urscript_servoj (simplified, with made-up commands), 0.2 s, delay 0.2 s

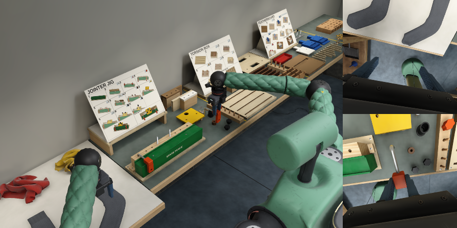R joints 93 64 -90 101 91 -92 32, 772 -446 152, 0 -1 -100, 8 -100 1, 29. L joints 103 78 -86 121 101 -103 45, 598 449 274, 0 0 -100, 0 -100 0, 110. Torso joints 631. Base. Camera -220 821 1264, 60 -56 -58, -69 -72 -3
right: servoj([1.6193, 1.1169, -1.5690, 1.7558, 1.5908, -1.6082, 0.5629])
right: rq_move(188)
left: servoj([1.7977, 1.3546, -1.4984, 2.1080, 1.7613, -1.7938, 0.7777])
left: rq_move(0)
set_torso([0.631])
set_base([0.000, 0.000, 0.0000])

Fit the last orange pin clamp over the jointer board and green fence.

right: servoj([1.6598, 1.0319, -1.5772, 1.7771, 1.6208, -1.6281, 0.7037])
right: rq_move(220)
left: servoj([1.7983, 1.3540, -1.4980, 2.1071, 1.7621, -1.7947, 0.7775])
set_base([0.000, 0.000, -0.0004])
